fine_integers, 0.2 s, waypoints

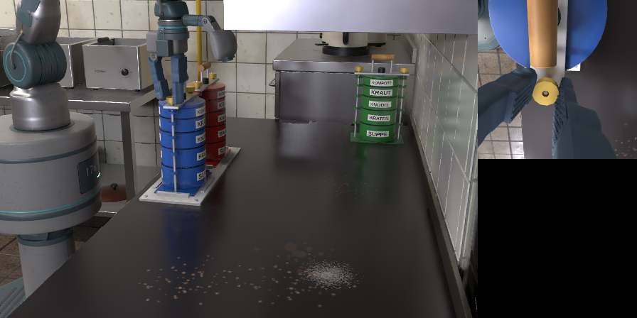R 472 -221 240, 1 1 -100, 94 -35 0, 23. Base. Camera 770 -1426 505, -12 94 -32, 99 13 0
47233,-22068,24004,-25787,-17884,-135,2283,0,0,0

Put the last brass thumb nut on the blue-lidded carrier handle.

46891,-22596,23871,-29392,-11131,49,3297,3,24,1
